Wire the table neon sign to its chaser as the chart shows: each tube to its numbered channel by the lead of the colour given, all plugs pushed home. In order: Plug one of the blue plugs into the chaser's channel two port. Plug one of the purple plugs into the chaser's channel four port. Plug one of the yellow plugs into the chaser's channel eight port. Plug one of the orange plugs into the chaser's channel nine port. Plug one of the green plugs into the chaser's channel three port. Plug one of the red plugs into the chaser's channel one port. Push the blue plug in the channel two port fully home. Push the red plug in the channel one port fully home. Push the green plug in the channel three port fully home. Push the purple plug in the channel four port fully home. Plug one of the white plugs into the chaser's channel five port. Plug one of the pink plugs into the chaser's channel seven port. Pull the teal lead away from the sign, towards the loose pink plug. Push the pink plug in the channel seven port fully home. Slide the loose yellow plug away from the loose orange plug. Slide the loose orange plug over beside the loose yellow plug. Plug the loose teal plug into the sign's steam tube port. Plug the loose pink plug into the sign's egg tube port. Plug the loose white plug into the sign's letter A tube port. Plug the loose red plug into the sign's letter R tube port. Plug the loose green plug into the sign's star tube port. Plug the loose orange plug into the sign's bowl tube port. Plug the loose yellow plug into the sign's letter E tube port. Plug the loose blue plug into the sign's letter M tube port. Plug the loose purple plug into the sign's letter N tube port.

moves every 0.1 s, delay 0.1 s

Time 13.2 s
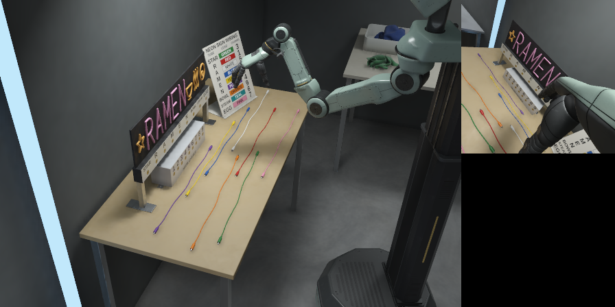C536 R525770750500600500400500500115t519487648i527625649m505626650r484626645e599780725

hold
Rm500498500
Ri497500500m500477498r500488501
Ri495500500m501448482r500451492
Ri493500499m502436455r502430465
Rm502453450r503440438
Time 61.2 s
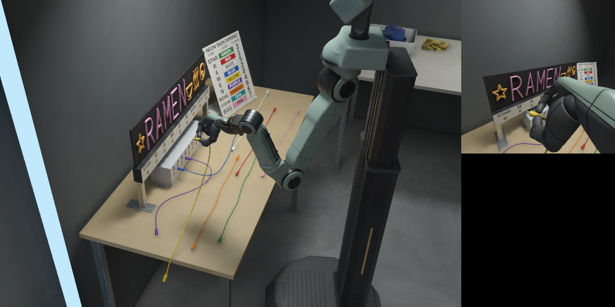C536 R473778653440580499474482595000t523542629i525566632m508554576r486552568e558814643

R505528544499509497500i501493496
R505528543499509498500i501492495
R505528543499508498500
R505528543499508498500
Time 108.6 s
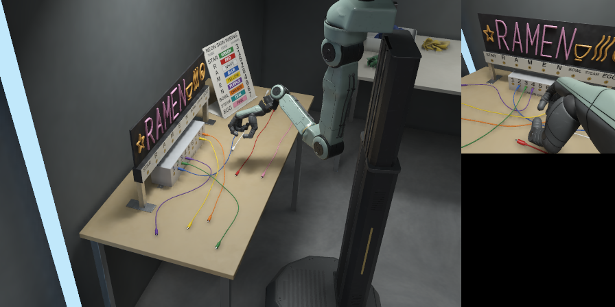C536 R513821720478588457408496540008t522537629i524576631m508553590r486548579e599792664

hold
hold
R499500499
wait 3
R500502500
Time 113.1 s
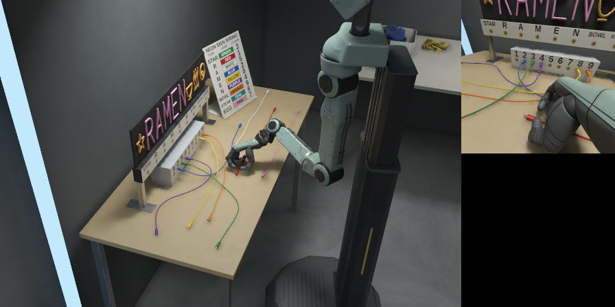C536 R510861713478587456408497539008t522537629i524576631m508553590r486548579e602821660

R500508499
R500506500
R500504499
hold
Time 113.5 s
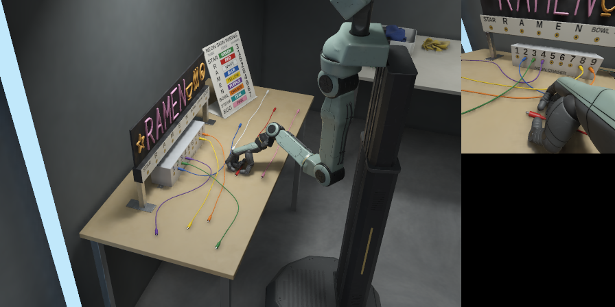C536 R510865712478587456408497539008t522537629i524576631m508553590r486548579e602821659

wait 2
Rt500501500i500496499
Rt500503500i500494499
hold
Rt500503500i501495500
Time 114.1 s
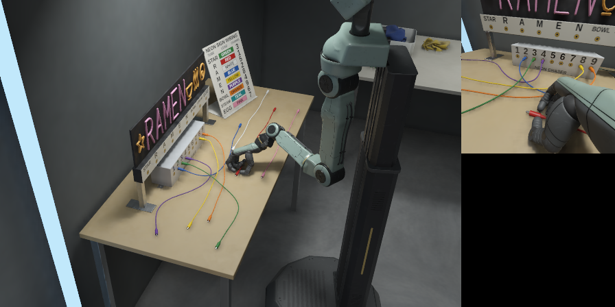C536 R510865712478587456408497539005t523538628i524573630m508553590r486548579e602821659

Ri500496500
Rt499502500i500496500
R500500501t499503500i500495500
Rt499500499i500499499
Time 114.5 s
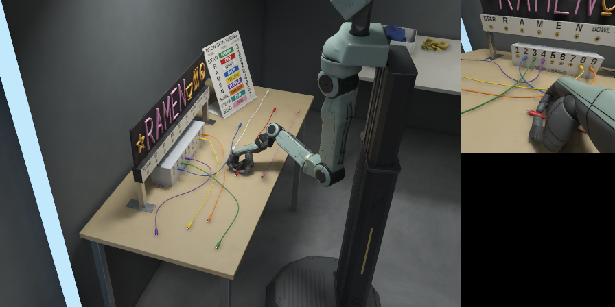C536 R510865712478587456408497539000t523541628i524568631m508553590r486548579e602821659

Rt500503498i501497497m500500497r500501498
Rt501506497i501495496m500499496r500500496
Rt501505498i501496498m500500496
Rt500503499i500497499m500500496r500500497
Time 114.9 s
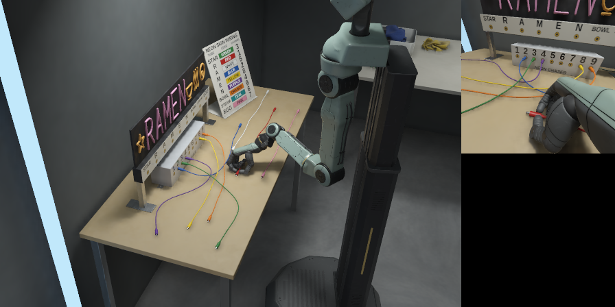C536 R510865712478587456408497539000t522542628i525567630m508553587r486549577e602821659

Rt500502500i500498500m500500496r500500497
Rm500500496r500501497
Rm500500496r500501497
R500499500t501503499i501497499r500501497
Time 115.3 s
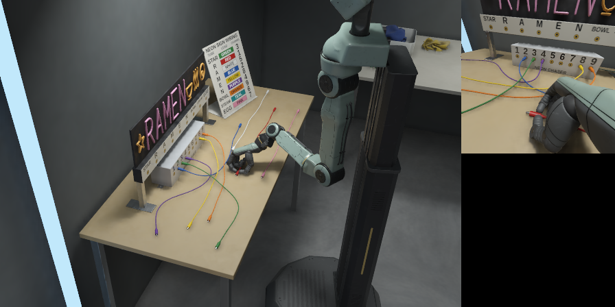C536 R510865712478587456408497540000t522542628i525567630m508552582r486549573e602821659

R500497499
R499491499500501500500
R497484498501502500500
R494478497501504500500
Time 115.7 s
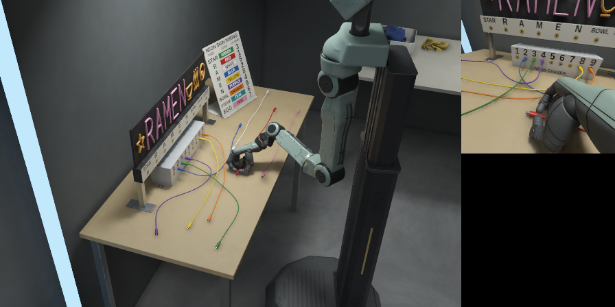C536 R510863712478587456408497540000t523542628i525567631m508553580r486550570e602821659

R489474494500507500500t500504499i500496498m500501499r500501500
R483474491500510501500
R478479488501513502500t500505498i500495498m500501498r500501499
R476485487501515502500t501505498r500501498
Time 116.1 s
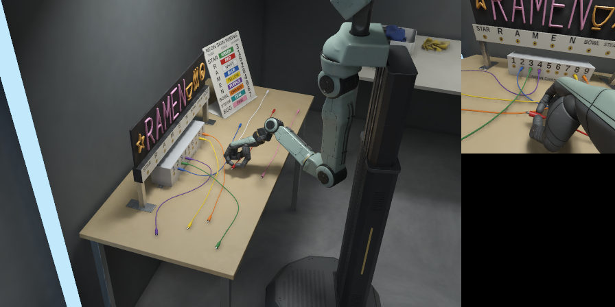C536 R505853709473588460413496549000t523542629i525567631m508553579r486550570e605821658

R477491487501516502500t501506498i501494497m500500498
R477495488502517501500t501507497i501493496
R478496488502517501500r500500499
R479495488502517502500m500500499
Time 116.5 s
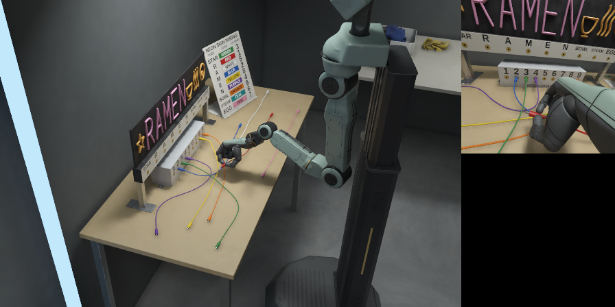C536 R494848704463588470428493569000t523542629i525567631m508554577r486551568e609821657

R480496488502517502500
R481496488502517502500
R481496489502517501500
R481496490502517501500
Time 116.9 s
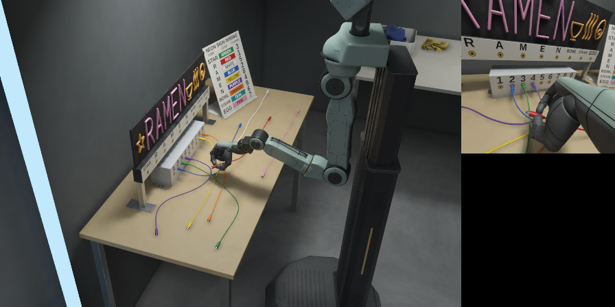C536 R485846700455588483448489585000t523542629i525567631m508554576r486551568e610821661

R482497491502517501500
R483498491502518500500
R483498490502518500500
R483499490502517500500
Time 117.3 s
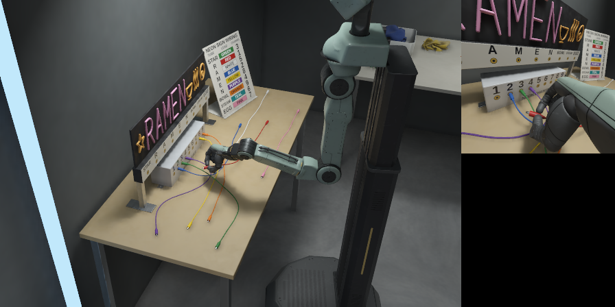C536 R477845696451587499473486595000t523542629i525567631m508554576r486551568e600821664

R483500491502517499500
R483500491502518499500
R483500491502518499500
R483501491502518499500
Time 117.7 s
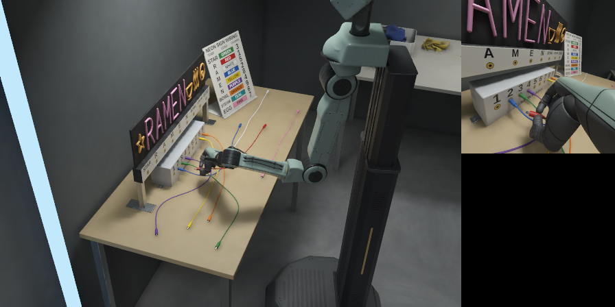C536 R469844692453587515500483598000t523542629i525567631m508554576r486551568e584820662

R484502491502518499500
R483504492502517499500
R482507495501514499500
R483511498501511499500
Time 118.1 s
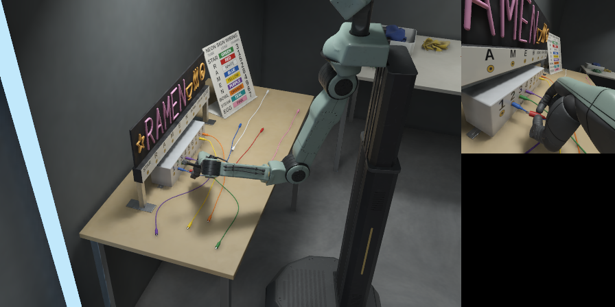C536 R462845689460586531527479594000t523542629i525567631m508554576r486551568e565815657

R485513502500507499500
R487513503500503499500
R491510503
R495506502
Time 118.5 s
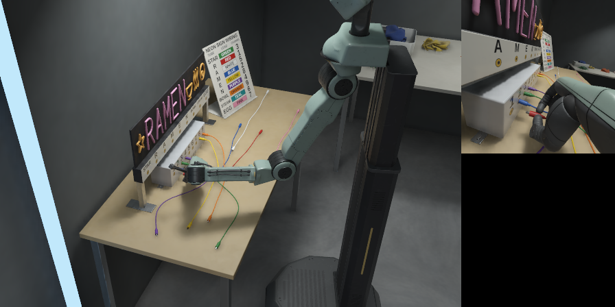C536 R455851689465586536537477590000t523542629i525567631m508554576r486551568e553810655

R498502501
Rt501504498i501495497
Rt501503499i501496498m500500501
Rr500500501
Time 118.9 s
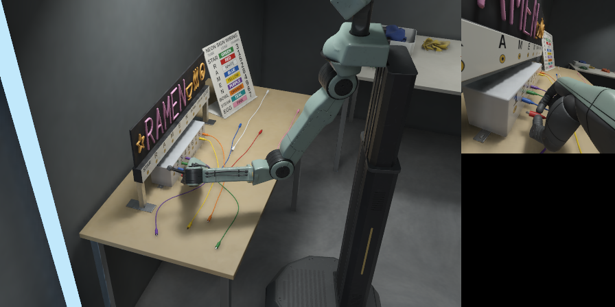C536 R454852690465586536537477590000t523542629i525567631m508554576r486551568e551809655

R499500500m500500502r500500502
R497500501
R494500502
R491500503500500501500
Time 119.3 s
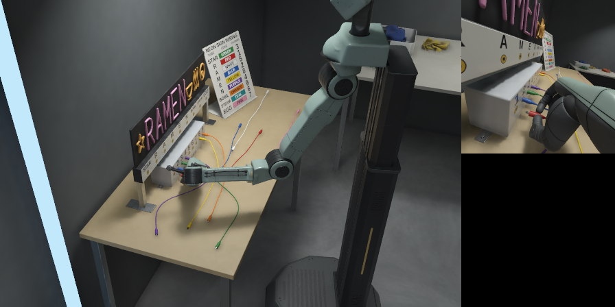C536 R453853690465586536537478590000t523542629i525567631m508554578r486551569e551809655

R489500503
R490500503
R492500502500499500500
R494500501
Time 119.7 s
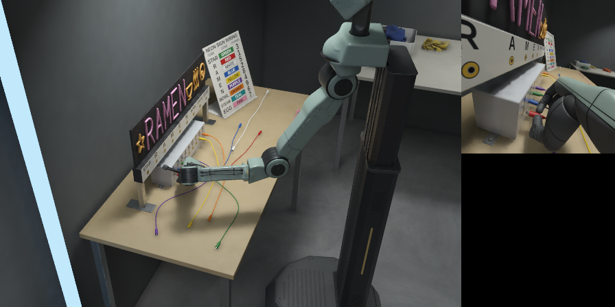C536 R449853692464586536537478590000t523542629i525566631m508554578r486551569e547807655

R496499501
R497499501
Rt501504498m500500501
R499500501t501505498i501495497
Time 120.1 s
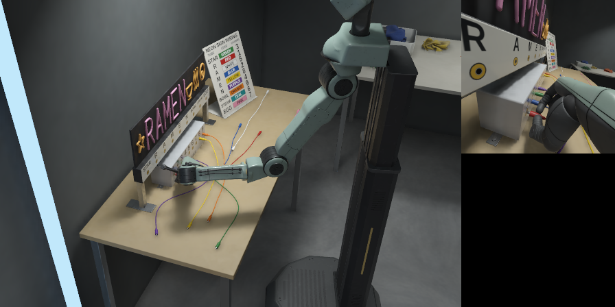C536 R447853692464586536537478590000t523542629i525567631m508554578r486551569e545806655

Rm500500499r500500499
Rt501506497i501494496m500500498
Rt501507497i501493496r500500498
Rt502511495i502490494r500500499
R499500501t503517491i503485490
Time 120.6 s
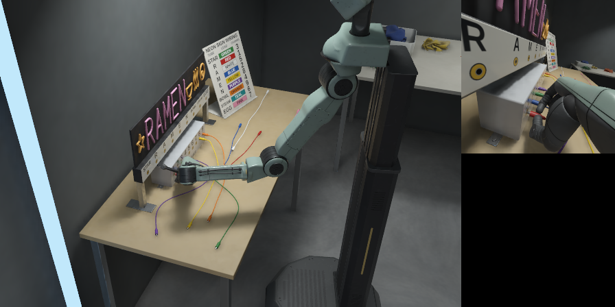C536 R447853692464586536537478590000t523542629i525567631m508554577r486551568e545806656

R497499501t504520489i504482488
R495499501t503520489
R494499501i503481488
R493499502i504481487m500501499
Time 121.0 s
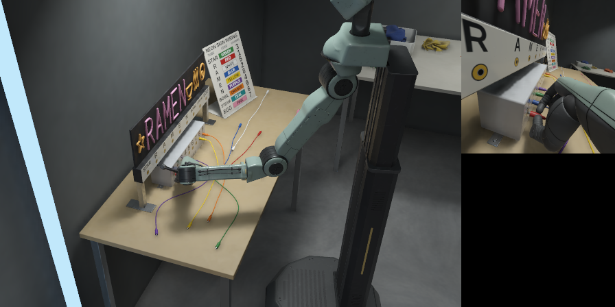C536 R447852692464586536537478590000t522543629i525567631m508554577r486551568e544805655

R492499503
R490499503
R490499503500500501500
hold
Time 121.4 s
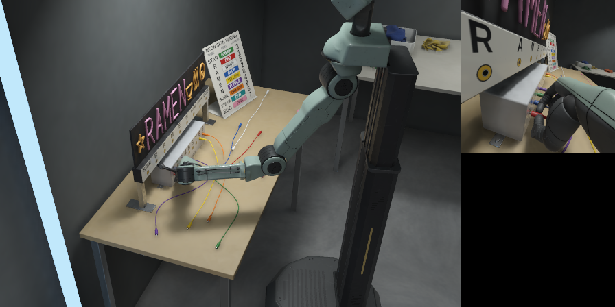C536 R445853692464586536537477590000t520544628i525567632m508555576r486551568e543804655

hold
R498499501
R500499500
hold
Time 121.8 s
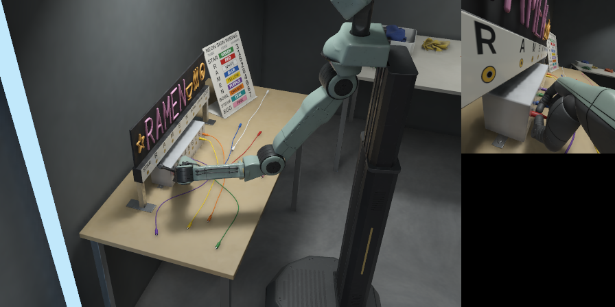C536 R444852693463586536537478590000t520544628i525567632m508555576r486551568e542804656

hold
Rt504512494i502487492
Rt500502499i500498499
Rt500499500i500501500
